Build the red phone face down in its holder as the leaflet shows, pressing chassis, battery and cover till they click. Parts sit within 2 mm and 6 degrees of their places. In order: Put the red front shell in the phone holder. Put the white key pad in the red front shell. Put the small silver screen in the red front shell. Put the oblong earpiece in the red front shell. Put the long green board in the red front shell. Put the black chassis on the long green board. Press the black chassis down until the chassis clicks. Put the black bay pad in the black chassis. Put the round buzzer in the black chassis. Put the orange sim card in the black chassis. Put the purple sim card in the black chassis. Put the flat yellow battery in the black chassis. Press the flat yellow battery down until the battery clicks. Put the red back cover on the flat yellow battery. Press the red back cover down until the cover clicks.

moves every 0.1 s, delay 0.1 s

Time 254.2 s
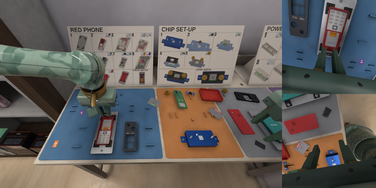C548 R596588289500600500500500400049e640538231 L466598311501600500400501500014e398528292 E500548

hold
L500500499
hold
L500501500
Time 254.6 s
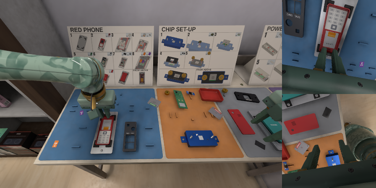C548 R596588289500600500500500400049e640538231 L465601311500600500400500499014e397530292 E500548

L500507501
L500513502501500500500
L500515502
L500513502
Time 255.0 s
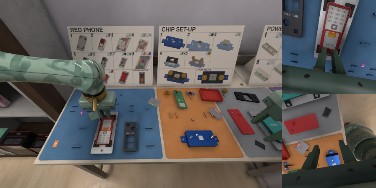C548 R596588289500600500500500400049e640538231 L465604312500600501400500499014e397532292 E500548

L500510501
L500507500
L500504500
hold
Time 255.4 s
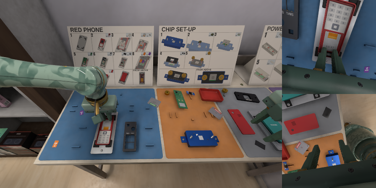C548 R596588289500600500500500400049e640538231 L465609312500600501400500499014e398535293 E500548

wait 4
L501500500
hold
hold
hold
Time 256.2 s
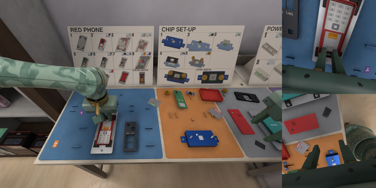C548 R596588289500600500500500400049e640538231 L466609313500600501400500499014e398535293 E500548

L500500499500500500505
hold
hold
L500500500
L500497500
